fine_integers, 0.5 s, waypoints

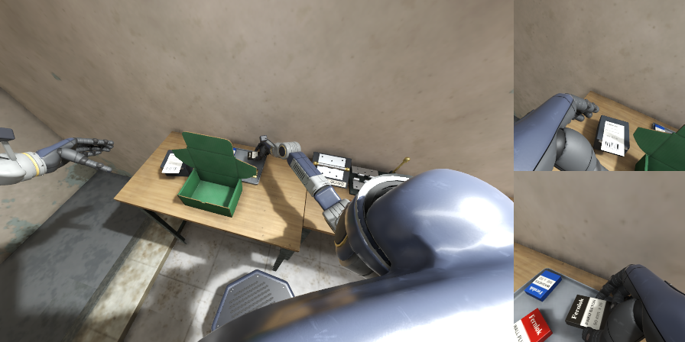R 632 -280 49, 29 53 -79, 88 -48 0, 25, tips 15 17 124, 15 72 125, 6 44 69, -10 40 61, -21 40 55. L 619 229 293, -1 -74 -67, -100 0 0, 96, tips 15 12 123, 21 -106 124, 4 -106 125, -13 -107 122, -28 -104 102. Base. Camera 102 -32 686, 54 -26 -80, -43 -90 0
63200,-27987,4915,-23251,-13781,-7873,2506,1533,1745,12432,1541,7150,12527,610,4351,6927,-993,4002,6142,-2082,3970,5533,61914,22881,29306,17212,-17229,7642,9600,1503,1199,12308,2111,-10567,12423,397,-10620,12530,-1255,-10689,12155,-2814,-10438,10222,0,0,0

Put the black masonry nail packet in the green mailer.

63159,-27937,5827,-23233,-13796,-7865,972,1747,3184,12251,1711,5792,12270,612,4356,6353,-989,4098,5783,-2128,4080,5217,61900,22903,29304,17215,-17230,7643,9600,1503,1197,12309,2111,-10565,12424,396,-10619,12530,-1255,-10689,12154,-2814,-10437,10222,-4,-1,0
